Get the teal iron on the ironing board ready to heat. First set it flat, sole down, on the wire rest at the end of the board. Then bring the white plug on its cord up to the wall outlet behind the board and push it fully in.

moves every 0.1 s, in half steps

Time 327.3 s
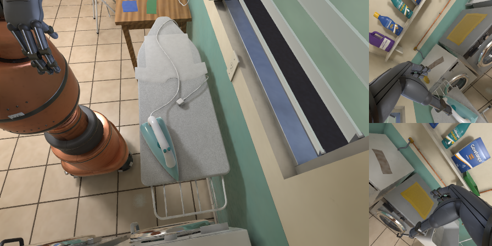C562 R368552262500600500515500401080t513490603i518589604m503590605r489590602e298496328 L434564326499600500485500599081t513510603i518411604m503411605r489410602e390493409

hold
R500502500 L500502500
R500510500e500512500 L500512500e500512500
R500522500e500524500 L500524500e500526500
R500534500e500536500 L498534501e498536501
R500542500e500540500 L500540500e500540500
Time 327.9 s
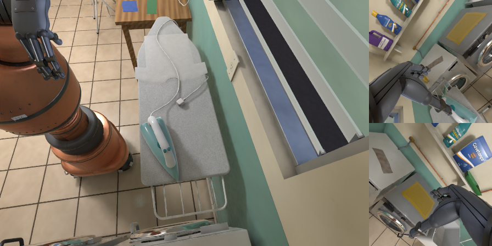C562 R368557262500600500514500401080t513490603i518589604m503590605r489590602e298501328 L434569326499600500485500599081t513510603i518411604m503411605r489410602e390497409

R498552501e500542500 L500550500e503542498
R498550501e500542500 L500550500e503542498
R500542500e500542500 L500544500e500542500
R500538500e500542500 L500540500e498542501
R500540500e500542500 L498538501e498542501
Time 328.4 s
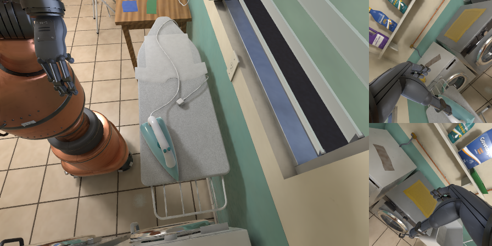C562 R368570262500600500514500401080t513490603i518589604m503590605r489590602e299512328 L434582326499600500485500599081t513510603i518411604m503411605r489410602e391509409

R500542500e500542500 L498540501e500542500
R500542500e500542500 L500542500e500542500
R498542501e500542500 L500542500e502542499
R498540501e500542500 L500538500e500542500
R500540500e500542500 L500542500e500542500
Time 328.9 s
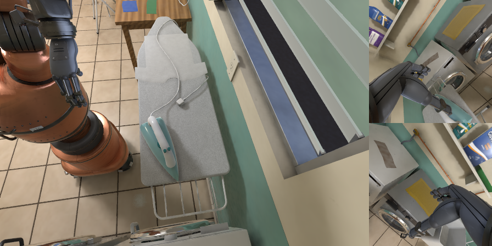C562 R368582262500600500514500401080t513490603i518589604m503590605r489590602e298524328 L434593326499600500485500599081t513510603i518411604m503411605r489410602e390520409

R500540500e500542500 L500542500e500542500
R500542500e500542500 L500542500e500542500
R500542500e500542500 L500540500e498542501
R500540500e500542500 L498540501e498542501
R500540500e500542500 L498540501e498542501
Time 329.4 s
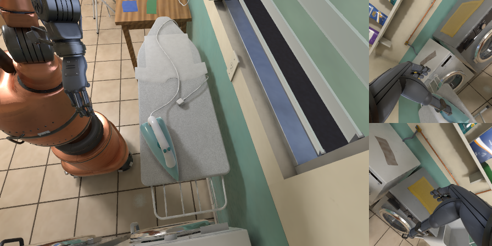C562 R368593262500600500514500401080t513490603i518589604m503590605r489590602e299535328 L434605326499600500485500599081t513510603i518411604m503411605r489410602e390532409

R498538501e498542501 L500538500e498542501
R498530501e498542501 L500530500e497542502
R500518500e498530501 L500518500e497530502
hold
hold
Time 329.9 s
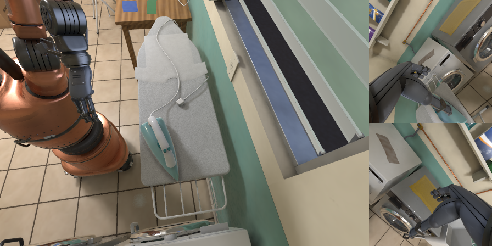C562 R368600262500600500514500401080t513490603i518589604m503590605r489590602e298544328 L433611326499600500485500599081t513510603i518411604m503411605r489410602e390540409

hold
hold
hold
L507504502494506499500t500495501i500505501m500506500r500506500
L514508502490512497500t500489501i500512501m500512500r500512500
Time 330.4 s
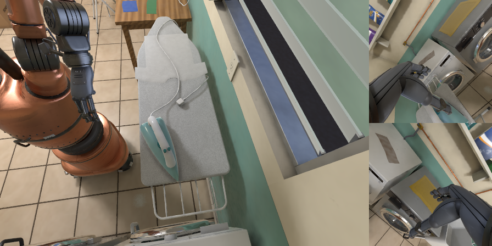C562 R368600262500600500514500401080t513490603i518589604m503590605r489590602e298544328 L434612326499600497488503599081t513508604i518414605m503414605r490413602e391541410

R501500502 L521512501485518497500t500492501i500512501m500512500r500512500
L528514501482522496500t500495500i500504500m500505500r500505500
L533516500481526495500t500496500i500503500m500504500r500504500
L536518500481530492500t500486501i500506500m500503500r500502500
L537520499481530492500t500497500i500502500m500502500
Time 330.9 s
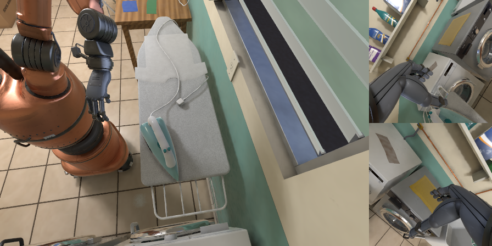C562 R368600262500600500514500401080t513490603i518589604m503590605r489590602e298544328 L443616325502598480512520597056t513494605i518426606m503424605r490423602e403547415

L538522501483530491500t501482499i500509500m500506500
L540522499486532488500t500504499i500498500m500499500
L540522499489532489500m500499500
L542522498494534489500
L543522497499534488500
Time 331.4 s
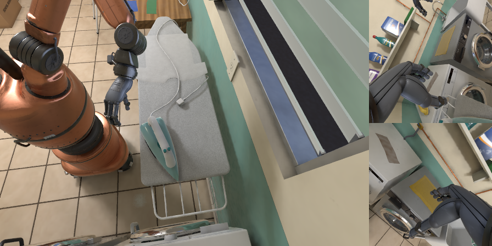C562 R368600262500600500514500401080t513490603i518589604m503590605r489590602e298544328 L454622324503595469543527586058t513496604i518425606m503425605r490424602e420556415

L543522497501534489500e551524465
L542522495505534491500
L542522495511532491500
L542520495515532493500
L539520495518530494500
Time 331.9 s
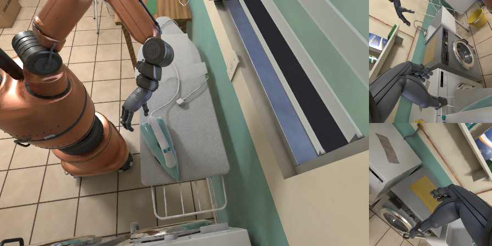C562 R368600262500600500514500401080t513490603i518589604m503590605r489590602e298544328 L466628323501597476570517570059t513497604i518425606m503425605r490424602e434564405

L538520493521530494500
L538524493522530496500
L539530492523528500500
L538540493523524500500
L535544493521520501500
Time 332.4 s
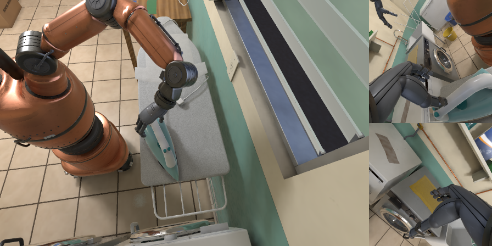C562 R368600262500600500514500401080t513490603i518589604m503590605r489590602e298544328 L476637322499600496586503551059t513497604i518425606m503425605r490424602e447577389

L529538495516516501500
L520526497511512501500
L509512498507506499500
L502504499
hold
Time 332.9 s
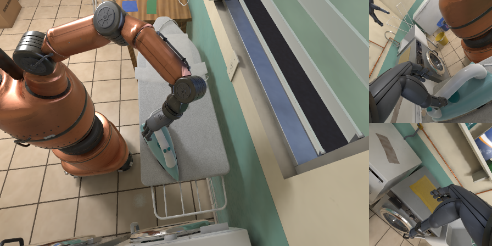C562 R368600262500600500514500401080t513490603i518589604m503590605r489590602e298544328 L480642322498600504589500545059t513497604i518425606m503425605r490424602e451585380

hold
L501518502t500494500i500504500m500505500r500505500
L504538502500502500500
L504554502t500494500m500505500r500505500
L501560502t500495500i500504500m500505500r500505500e509524498
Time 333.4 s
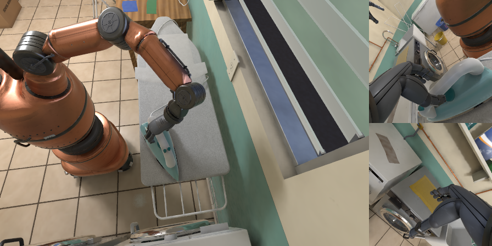C562 R368600262500600500514500401080t513490603i518589604m503590605r489590602e298544328 L480649322499600504590500544050t513491604i518428606m503429605r490428602e452589380

L500552503t500495500i500504500m500505500r500505500e506518498
L500538500t500496500i500504500m500505500r500505500
L500522500t500496500i500504500m500505500r500505500
Lt500496500i500505500m500505500r500505500
Li500505500m500505500r500505500
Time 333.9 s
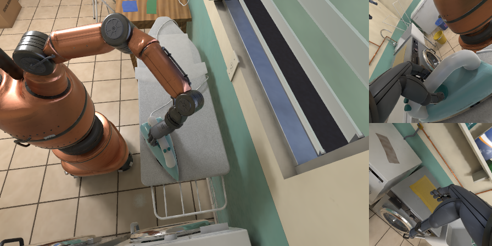C562 R368600262500600500514500401080t513490603i518589604m503590605r489590602e298544328 L481658322498600504590500545036t513485604i518435606m504437605r490437602e454593380

Lt500497500i500506500m500505500r500505500
Lt500496500i500506500m500505500r500505500
Li500506500m500505500r500505500
Lt500496500i500506500m500505500r500505500
Lt500496500i500506500m500505500r500505500
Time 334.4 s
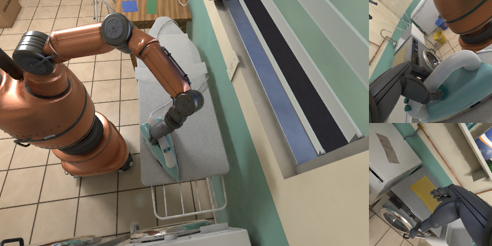C562 R368600262500600500514500401080t513490603i518589604m503590605r489590602e298544328 L480658322498600504590500544023t513480604i518444606m504444606r490443603e454593380

Lt500496500i500507500m500501500r500500499
Lt500496500i500502499r500499500
Lt500499500i500503499m500502499r500501500
Lt501486496i500511496m500507497r500502500
L500498500t503473489i499519493m500511496r500505499
Lt504465482i499524489m500513494r500507498
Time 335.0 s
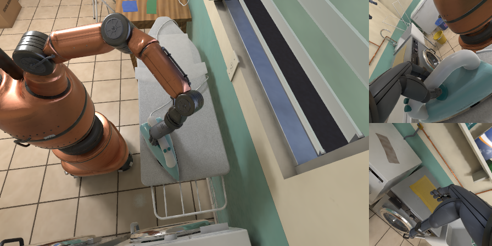C562 R368600262500600500514500401080t513490603i518589604m503590605r489590602e298544328 L480658322498600504590500545016t513475604i518447605m503447605r489444602e454593380

Lt504467483
Li499523490m501512495r501506498
Lt504470485r501506498
Li500523490
hold
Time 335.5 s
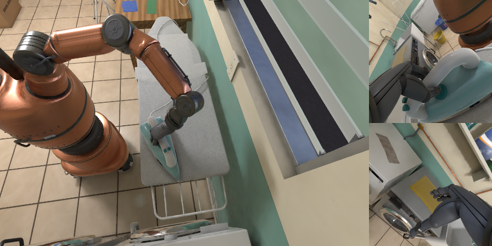C562 R368600262500600500514500401080t513490603i518589604m503590605r489590602e298544328 L481659322498600504589500545009t514472603i519450605m504450604r490447602e454593380

hold
L497470500
L500452497499498498500
L505444486499488498500
L508444471498478501500
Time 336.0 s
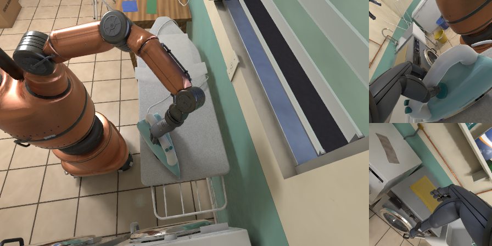C562 R368600262500600500514500401080t513490603i518589604m503590605r489590602e298544328 L481652321499600504588499548008t514472603i517451604m504451604r490447602e453590380

L515460458498470501500t502471485i500519491m500508496r500506498
L519482452499466498500
L519494452499464498500
L518494455499464498500
L518494455499466498500
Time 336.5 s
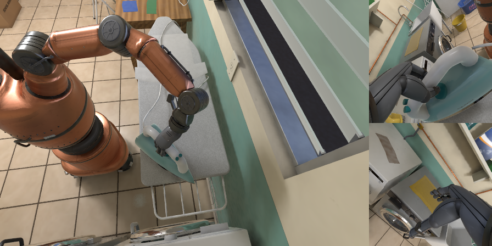C562 R368600262500600500514500401080t513490603i518589604m503590605r489590602e298544328 L487649309497600503569500572008t513471602i516451604m503451604r489447602e453591374

L519494452499466498500
L520492451499464498500i500519492r501507498
L519490452499464498500
L517490454499464498500
L517492454499464498500
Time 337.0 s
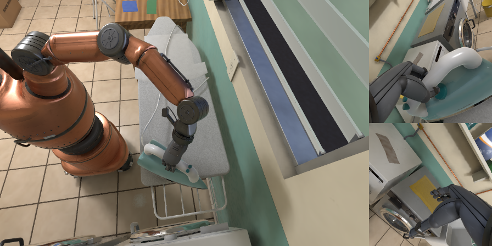C562 R368600262500600500514500401080t513490603i518589604m503590605r489590602e298544328 L492650296496600502542499591007t512471602i518451604m504451604r489447602e453593368

L519492452499464498500r501508497e500510480
L519492452499466498500
L519490452499464498500
L519490452499464498500
L519490452498464497500t507471485i498517492r500509496e497512477
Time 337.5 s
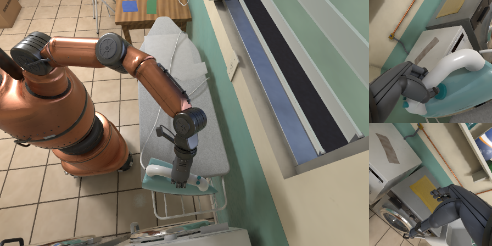C562 R368600262500600500514500401080t513490603i518589604m503590605r489590602e298544328 L498650283496600501510499599007t510471602i518452604m504451604r490446603e452596361

L519492452498464497500
L520498454499468498500
L517506454499472498500
L512516463499482498500t507472486i494515494m500505498e492536461
L510516477500492497500e491536466
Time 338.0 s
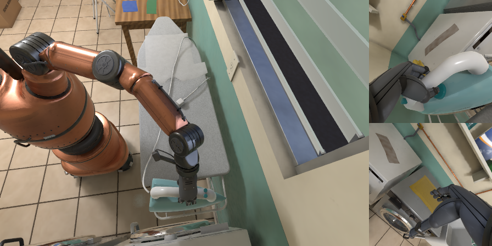C562 R368600262500600500514500401080t513490603i518589604m503590605r489590602e298544328 L503654270496600499484500599005t512471602i523454604m504453604r489447602e450603350

L505508491e494520479
Li492515492e498502494
L497488502499498498500
L497488502
Lt508472485
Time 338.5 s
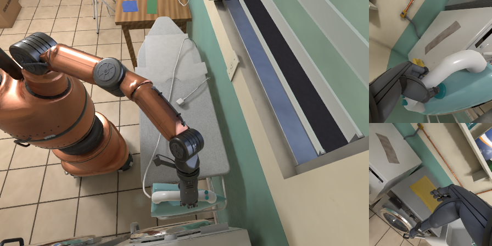C562 R368600262500600500514500401080t513490603i518589604m503590605r489590602e298544328 L504656269496600500483500598005t512470602i521454604m503453604r489447602e450606348

hold
hold
L497486500
L497484500t508473486i496517492r502509496
hold
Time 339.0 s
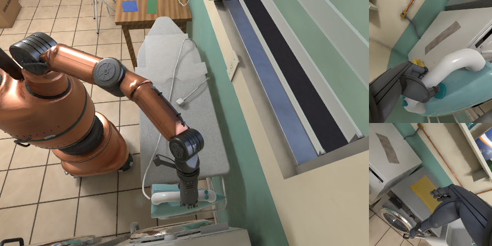C562 R368600262500600500514500401080t513490603i518589604m503590605r489590602e298544328 L504656269496600500483500599004t513470602i520453604m503453604r489447602e450606348

hold
L498488501
hold
hold
L498490501500498500500
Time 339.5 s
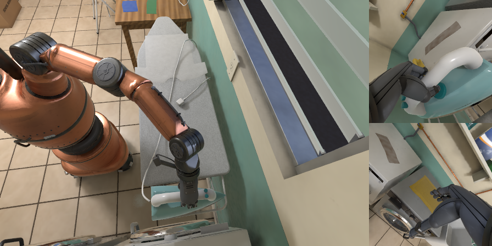C562 R368600262500600500514500401080t513490603i518589604m503590605r489590602e298544328 L504656269496600500483500598004t514470602i519453604m503454604r490449601e449606348

L501494502502494499500
L502498503502490499500
L505498504502490499500
L505498504502490499500
L501500502502492499500t505473487
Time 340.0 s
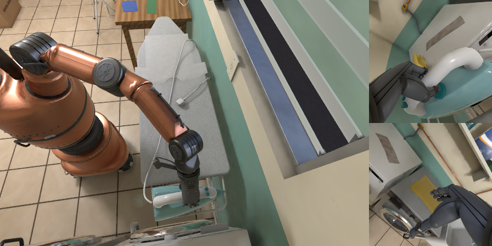C562 R368600262500600500514500401080t513490603i518589604m503590605r489590602e298544328 L505658269496600501475498597004t514470602i519453604m503454603r490449601e449606348

L498500501
L498500501
L498500501
L498502501
L498502501
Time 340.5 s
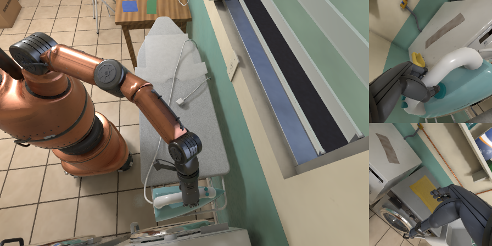C562 R368600262500600500514500401080t513490603i518589604m503590605r489590602e298544328 L505661269496600502475497597004t514470602i519453604m503454604r490449601e450607348

L497500500
L497498500
L498500501
L498500501
L498500501
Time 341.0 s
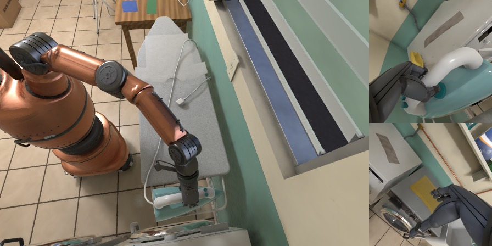C562 R368600262500600500514500401080t513490603i518589604m503590605r489590602e298544328 L505664269496600502475498597004t514470602i519453604m503454603r490449601e450609348

L497500500
hold
L499498498
hold
hold
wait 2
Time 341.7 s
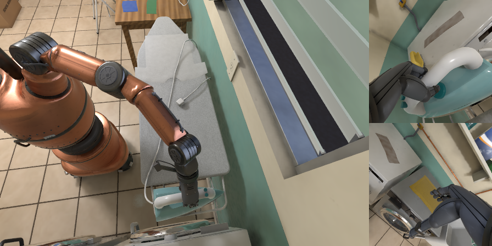C562 R368600262500600500514500401080t513490603i518589604m503590605r489590602e298544328 L505665269497600501475498597002t514469602i519453603m503455603r491449601e450610348

L498490501
hold
hold
hold
L497498500t504478490i498515494m500502499r500506497
Lt501490497i499506498m500501500r500503499
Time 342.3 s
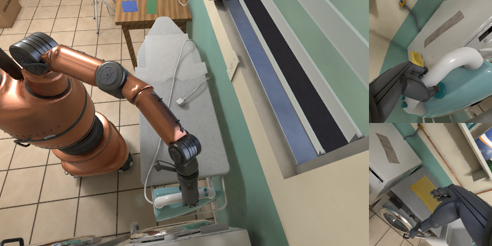C562 R368600262500600500514500401080t513490603i518589604m503590605r489590602e298544328 L505665269496600501474498597003t515469602i522454604m503455603r490449601e450610348

L497498500t500501500i499499500m500499500r500499500
Lt500502500i497497500m500497500r500497500
Lt500503500i500496500m500495500r500496500
L500498500t500514501i501484501m500484501r500485501
Lt500525501i499477501m500476501r500476500
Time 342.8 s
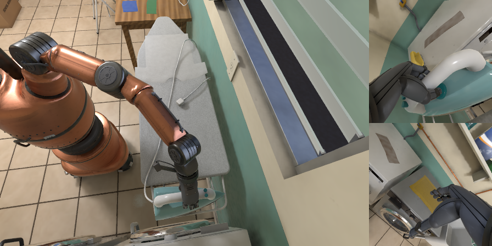C562 R368600262500600500514500401080t513490603i518589604m503590605r489590602e298544328 L505664269497600501474498597024t514479603i521442605m503444604r490439602e450610348

Lt499524501i498481501m500479501r500483501
Lt499511500r499493500
Lt499501500m500496500
Li499499500
L498486501
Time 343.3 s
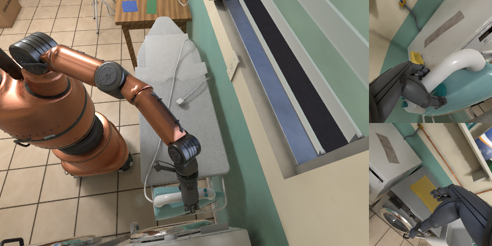C562 R368600262500600500514500401080t513490603i518589604m503590605r489590602e298544328 L505664269497600501474498597054t513495604i518428605m503427605r489427602e450610348

L498468501501500502500
L498442504
L499422508
L496432534500498500500
L491458563499494498500
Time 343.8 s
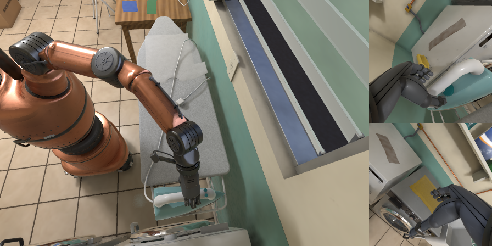C562 R368600262500600500514500401080t513490603i518589604m503590605r489590602e298544328 L504649274496600502473497596054t513494604i518428605m503427605r489427602e450600352

L489478587499492498500
L486492599498490501500
L487504601500488500500
L490512601500488500500
L492516600500488500500e480454579
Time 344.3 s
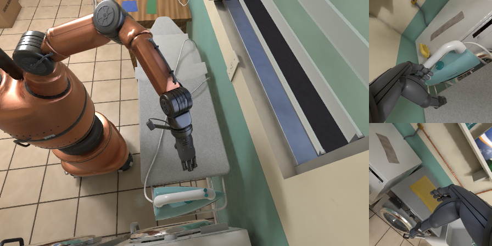C562 R368600262500600500514500401080t513490603i518589604m503590605r489590602e298544328 L501649301497600501463498593054t513494604i518428605m503427605r489427602e451585381

L495516601500486500500e477458571
L496516602500484500500
L496516602500486500500
L496518602500486500500
L495518601500486500500
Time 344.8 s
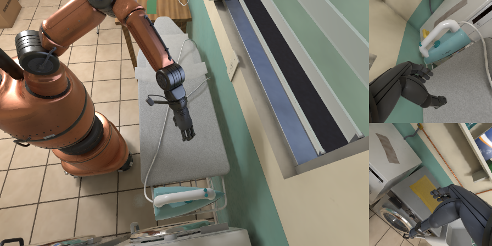C562 R368600262500600500514500401080t513490603i518589604m503590605r489590602e298544328 L500654328498600500450499587054t513494604i518428605m503427605r489427602e444576400

L495516601500486497500
L495516601500486497500
L496516602500486500500
L494518603500486500500
L496518602500486500500
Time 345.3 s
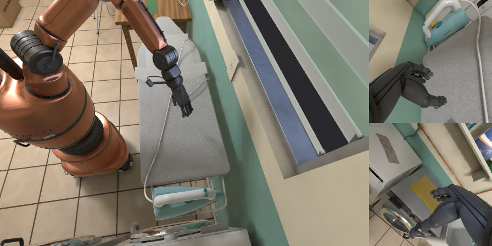C562 R368600262500600500514500401080t513490603i518589604m503590605r489590602e298544328 L499659356499600500439499579054t513494604i518428605m503427605r489427602e435573416

L495520601500486500500
L495526595500486500500
L498534582502490499500
L496536564502494499500
L497530545
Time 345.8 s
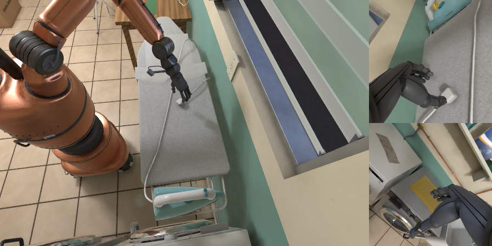C562 R368600262500600500514500401080t513490603i518589604m503590605r489590602e298544328 L498667378500600500432500573054t513494604i518428605m503427605r489427602e428577429

L498520527500498500500
L500508513
hold
hold
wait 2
L500502500
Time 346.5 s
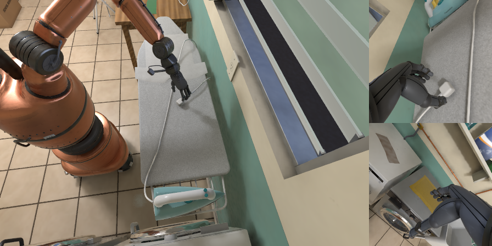C562 R368600262500600500514500401080t513490603i518589604m503590605r489590602e298544328 L498669380500600500431500573054t513494604i518428605m503427605r489427602e428579431

hold
L502502499
hold
hold
hold
L500516500t500494500i500505500m500505500r500505500
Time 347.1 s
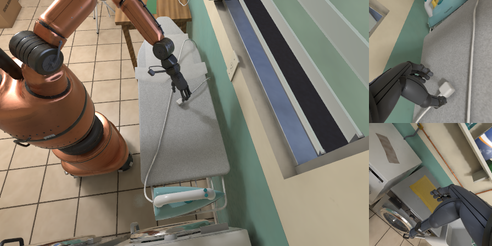C562 R368600262500600500514500401080t513490603i518589604m503590605r489590602e298544328 L498670380500600500431500573054t513494604i518428605m503427605r489427602e428580431

L503534498500502500500
L505544496i500505500m500505500r500505500
L503548498500502500500t500495500i500505500m500505500r500505500
L502542499t500496500i500505500m500504500r500505500
L500534500t500496500i500505500m500504500r500505500
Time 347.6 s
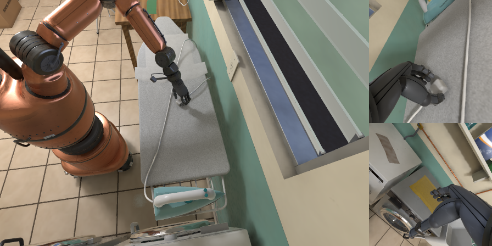C562 R368600262500600500514500401080t513490603i518589604m503590605r489590602e298544328 L499681380500600500432500574039t513487604i518435605m503435605r489435602e432587431

L500518500t500496500i500505500m500504500r500505500
Lt500496500i500505500m500504500r500505500
Lt500496500i500505500m500504500r500505500
Lt500496500i500505500m500504500r500505500
Lt500499500i500501500m500504500r500505500
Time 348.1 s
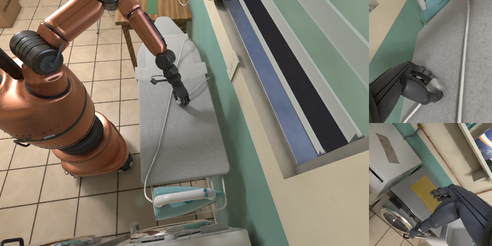C562 R368600262500600500514500401080t513490603i518589604m503590605r489590602e298544328 L499683380500600500432500574028t513482604i518442605m503441605r489442602e433589431

Lt500501500i500499500m500504500r500505500
Lm500504500r500499500
Lm500504500r500499500
Lt500490499i500506499m500501500r500502499
Lt502472492i500515496m500505498r500504499
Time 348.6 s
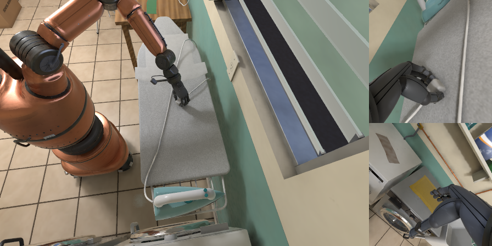C562 R368600262500600500514500401080t513490603i518589604m503590605r489590602e298544328 L499683379500600500432500574028t513484605i518442605m503444605r489444602e433589431

Lt504459482i499523491m500510495r501506498
Lt505459479i499523490m501512494r501506498
L500496500t504459479i499526489m501514494
L500478500
L500460500497498500500
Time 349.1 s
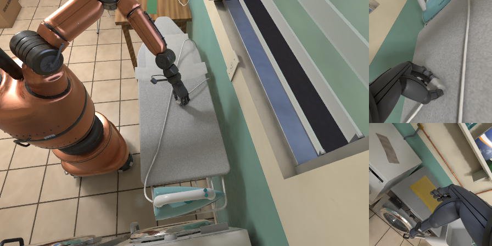C562 R368600262500600500514500401080t513490603i518589604m503590605r489590602e298544328 L499681380500600500432500574023t515480604i519443605m504444605r490445602e433588431

L504452505491490495500
L509454508483482491500
L512464509479478489500
L515478509477476487500
L515482509476476486500
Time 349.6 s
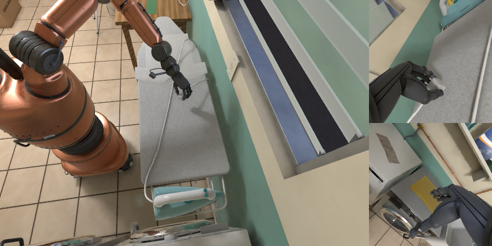C562 R368600262500600500514500401080t513490603i518589604m503590605r489590602e298544328 L502671381509599486422516561023t515480605i519444605m504444605r490445602e426585436

L515484509475474487500
L513484510476474488500
L513484507476476488500
L513482507477476487500
L513484507477474487500
